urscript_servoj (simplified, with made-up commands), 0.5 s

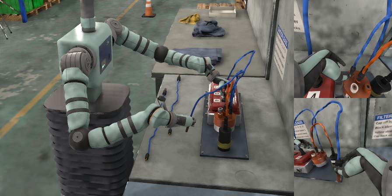R joints 12 44 -5 110 80 -58 62, 493 -235 992, 14 78 -60, 98 -17 0, 4, tips 20 27 104, 16 50 105, 6 38 53. L joints 56 28 -43 71 57 -47 93, 653 31 984, 14 -77 -63, -96 -27 11, 14, tips 12 -21 104, 13 -58 105, 5 -36 61. Torso joints 312. Base. Camera 575 -1479 1729, -18 88 -45, 98 18 -4
right: servoj([0.2076, 0.7684, -0.0844, 1.9205, 1.3982, -1.0083, 1.0824])
right: rq_move(243)
right: set_thumb([0.020, 0.027, 0.104])
right: set_index([0.016, 0.050, 0.105])
right: set_middle([0.006, 0.038, 0.053])
left: servoj([0.9742, 0.4831, -0.7521, 1.2349, 1.0035, -0.8224, 1.6152])
left: rq_move(212)
left: set_thumb([0.012, -0.021, 0.104])
left: set_index([0.013, -0.058, 0.105])
left: set_middle([0.005, -0.036, 0.061])
set_torso([0.312])
set_base([0.000, 0.000, 0.0000])

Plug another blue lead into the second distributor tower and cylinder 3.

right: servoj([0.1080, 0.4860, -0.1927, 2.2356, 0.8033, -1.2228, 1.5834])
right: rq_move(255)
right: set_thumb([0.018, 0.045, 0.097])
right: set_index([0.016, 0.031, 0.097])
left: servoj([0.7179, 0.7342, -0.6673, 1.7303, 0.9652, -0.8994, 1.7466])
left: set_index([0.012, -0.058, 0.105])
left: set_middle([0.005, -0.037, 0.062])
set_base([0.000, 0.000, -0.0001])
